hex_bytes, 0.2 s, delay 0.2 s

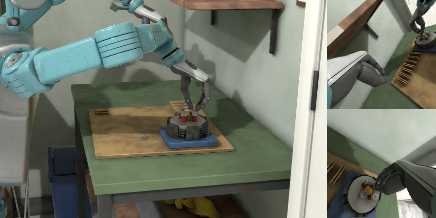R 93 441 1484, 0 100 0, 99 0 -15, 5, tips 15 36 125, 24 56 125, 7 57 125. L -15 326 1814, 17 98 -5, -95 17 27, 1, tips 16 -35 124, 16 -59 125, 7 -43 74. Base. Camera 561, 0 29 96, 100 -1 0

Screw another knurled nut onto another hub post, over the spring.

8008058587FE814815F33800800800800800800800800800800800800800800800FC4800800800800800800800800800800800800
